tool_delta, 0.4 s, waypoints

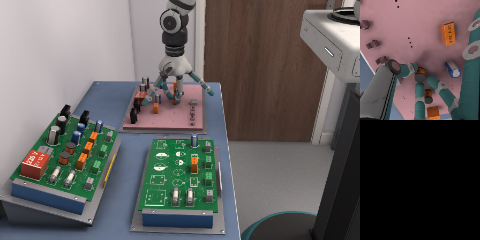R -20 491 983, 0 100 0, -29 0 96, 26, tips 0 -21 147, 111 -36 131, 12 17 147, -13 17 146, -113 -36 129. Base. Camera 516, -1 51 86, 100 1 0

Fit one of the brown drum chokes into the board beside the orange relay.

R500500500500500500486t500507500i502499498m497495500r505494501l500500500 B500500500
